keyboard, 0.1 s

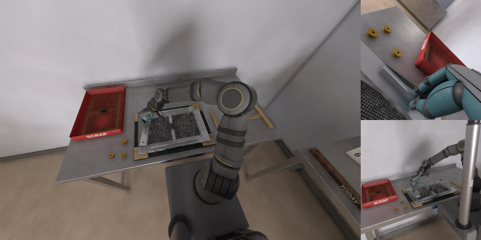R -190 558 383, -5 100 -2, -100 -5 -1, 0, tips 13 35 104, 20 45 105, 5 45 105. Base. Head -12 54. Camera 629, 0 81 58, 100 0 0

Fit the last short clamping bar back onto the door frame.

> a7 f4 s5 q2
